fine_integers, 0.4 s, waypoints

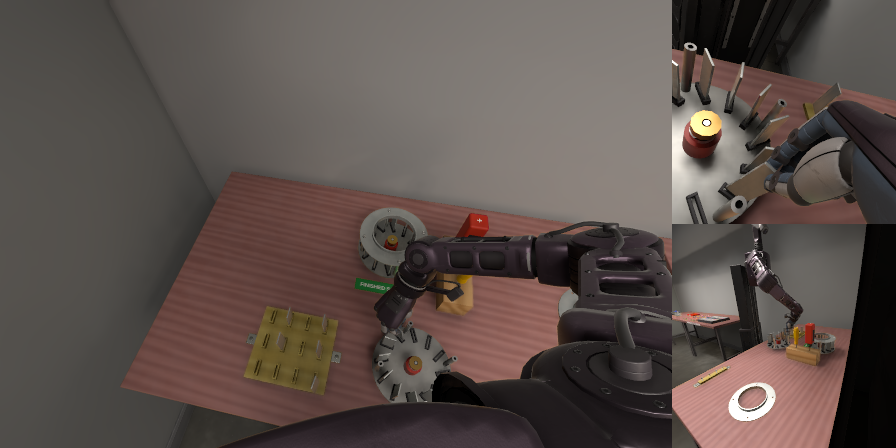R 272 -193 100, -9 -14 -99, -48 87 -8, 0, tips 13 34 105, 20 45 106, 5 44 105, -9 35 47, -18 35 42. Base. Head -14 56. Camera 119 -19 797, 54 -13 -83, -23 -97 0
27225,-19320,10002,7427,-29197,1767,0,1272,3365,10467,1958,4457,10580,507,4414,10544,-885,3515,4718,-1837,3513,4250,0,0,0,-2360,9860

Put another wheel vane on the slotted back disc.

27262,-19201,9545,7415,-29200,1764,0,1474,4762,9863,1782,3653,10269,511,3662,10209,-856,3491,4743,-1799,3474,4323,-1,6,0,-2361,9860
